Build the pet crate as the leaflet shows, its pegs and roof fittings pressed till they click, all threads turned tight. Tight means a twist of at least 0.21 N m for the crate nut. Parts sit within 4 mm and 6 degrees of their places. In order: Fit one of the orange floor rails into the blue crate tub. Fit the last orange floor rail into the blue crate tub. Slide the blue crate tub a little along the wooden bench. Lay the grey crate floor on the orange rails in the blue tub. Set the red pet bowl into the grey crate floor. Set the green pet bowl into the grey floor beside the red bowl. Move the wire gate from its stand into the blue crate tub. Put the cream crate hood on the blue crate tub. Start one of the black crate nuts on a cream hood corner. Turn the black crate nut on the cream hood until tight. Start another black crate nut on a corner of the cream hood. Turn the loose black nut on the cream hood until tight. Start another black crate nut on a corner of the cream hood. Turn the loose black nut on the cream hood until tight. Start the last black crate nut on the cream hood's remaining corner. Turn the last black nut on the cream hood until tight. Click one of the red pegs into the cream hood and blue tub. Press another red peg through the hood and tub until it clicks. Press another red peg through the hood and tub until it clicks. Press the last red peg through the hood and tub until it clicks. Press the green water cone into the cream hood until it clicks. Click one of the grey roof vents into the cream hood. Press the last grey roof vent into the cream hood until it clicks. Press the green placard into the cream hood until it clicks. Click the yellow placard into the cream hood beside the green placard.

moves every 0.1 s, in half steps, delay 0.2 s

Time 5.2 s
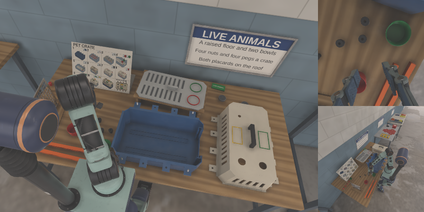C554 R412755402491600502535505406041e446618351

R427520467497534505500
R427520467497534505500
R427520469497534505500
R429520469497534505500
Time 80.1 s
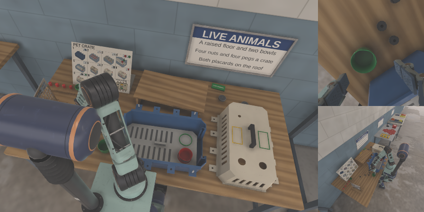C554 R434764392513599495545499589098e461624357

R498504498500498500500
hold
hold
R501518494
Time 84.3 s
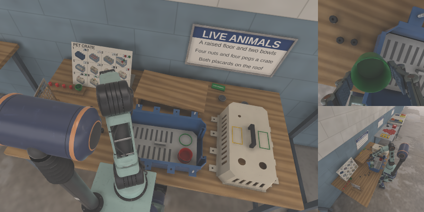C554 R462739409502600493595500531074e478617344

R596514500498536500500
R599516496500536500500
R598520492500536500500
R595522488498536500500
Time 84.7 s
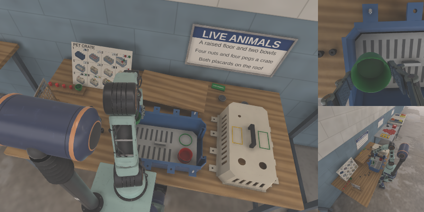C554 R484741410499600493600502504074e482617346

R593526487498536500500
R593528485500536500500
R595532484498536500500
R595534484498538500500
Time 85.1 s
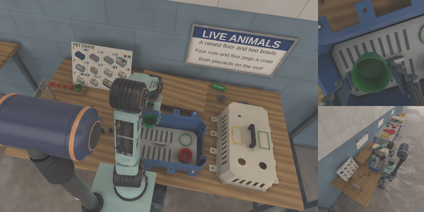C554 R506747407495600493597503476074e487619351

R591536485498538500500
R589536485498536500500
R591538485496536499500
R591540485496536499500e542534549
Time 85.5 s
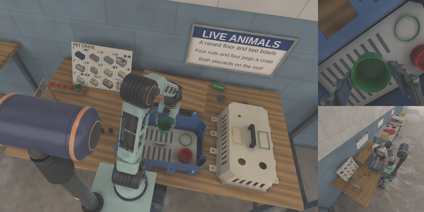C554 R526754404492599493586503449074e496624360

R589542487496536501500
R585542488496536501500
R569538489498530498500
R550530493498522498500
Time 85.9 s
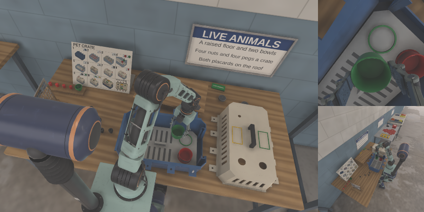C554 R546764401488599492568502427074e507633371

R526518497500512498500
hold
hold
hold
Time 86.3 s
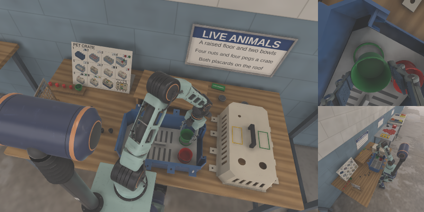C554 R556769400487599492557501418074e512637374

R503514504
R503528507
R503532506500498498500
R503526504502498498500
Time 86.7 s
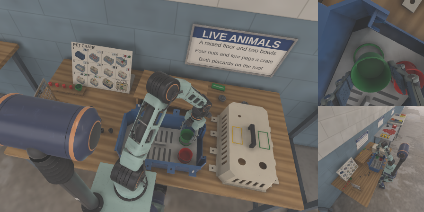C554 R556771400488599492557501418074e513638375

R500522502
R500520502
R500512500
hold
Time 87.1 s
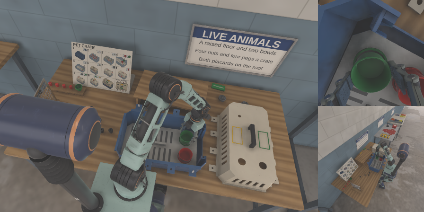C554 R556777401489599493558500418074e515641378

hold
hold
R500500500500500500513
hold
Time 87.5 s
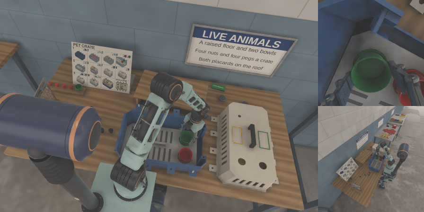C554 R556778401489599493558501418074e515641378

hold
hold
hold
hold
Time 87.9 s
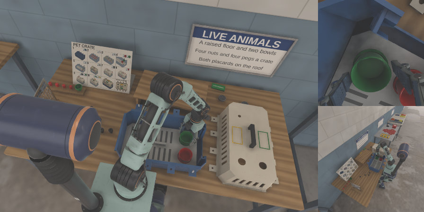C554 R556778401489599493558501418087e515641378

R500476500
R496450501
R484436503
R471434506
R445436512
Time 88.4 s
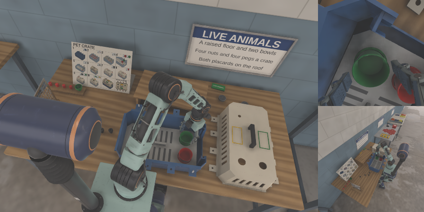C554 R555771401489599493558501418087e511636374

R420442517
R406450522
R402458522498500500494
R398464523
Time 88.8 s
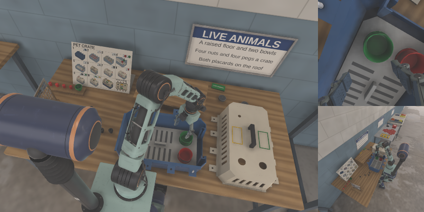C554 R541757404489599493558501419087e498627366

R397466523500496502491
R399470525502486502500
R398472523504476501495
R397472525506472499500
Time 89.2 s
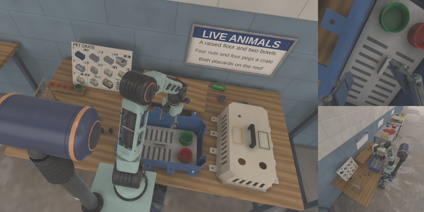C554 R519749409490599493560501420076e488622358

R395472524506472499496
R397474525504472499500
R399476525504472499495
R395474526504470499500
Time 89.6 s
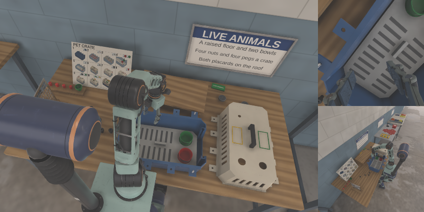C554 R496743414493600495575502434067e482619351

R395474524504470499496
R397476523504472499500
R397476525504472499495
R397476525504472499500
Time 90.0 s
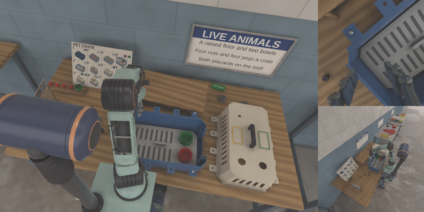C554 R473737420495600496588502453058e477618349

R395476526504470499496
R395476526504470497500
R395476524504472497495
R395476524504472497500
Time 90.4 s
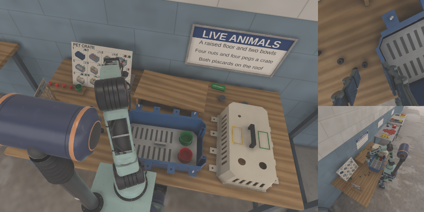C554 R450732425498600498597502474048e471620353

R397476525504474499500e457518522
R397476525502482500500
R397478523
R395478524
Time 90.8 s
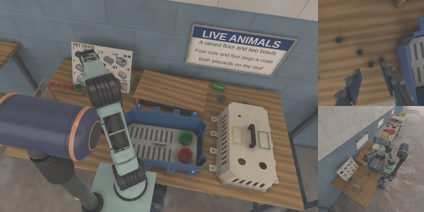C554 R427727431500600500600500494043e461624358

R395476526502500502500
R397476523
R398478523
R404480522
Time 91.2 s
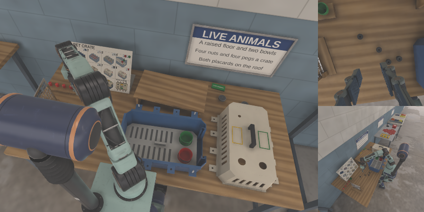C554 R403721436501600500600499496043e450632366

R414482520
R438486516
R459490512
R481494506
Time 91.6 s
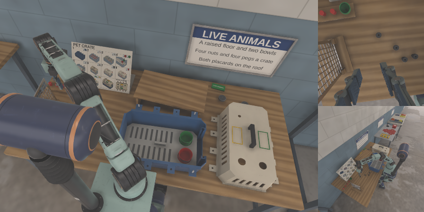C554 R383717440501600500600499496043e439644373

hold
hold
hold
B500502500
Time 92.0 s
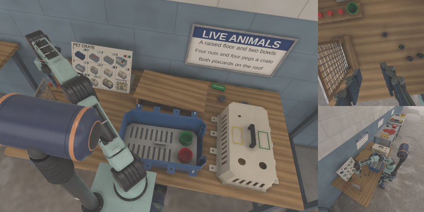C554 R380716441500600501600500496043e437646374

B500506500
B500512500
B500519500
B500525500
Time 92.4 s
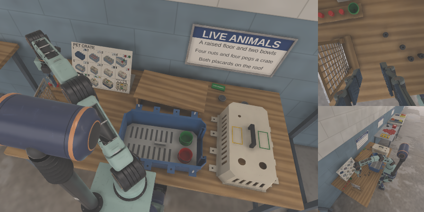C554 R378716441500600501600500496043e435646374

B500529501
B500532501
B500534500
B501533500
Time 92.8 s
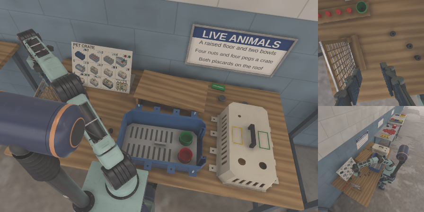C554 R367716443500600501600500496043e422646376

B501532501
B500531501
B500527500
B500522500
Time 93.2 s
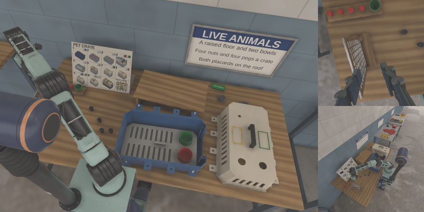C554 R352716446500600501600500496043e408646379

B500516500
B500510500
hold
hold
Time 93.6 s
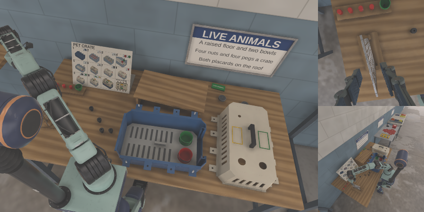C554 R343716447500600501600500496043e400646380

hold
hold
hold
R499516494
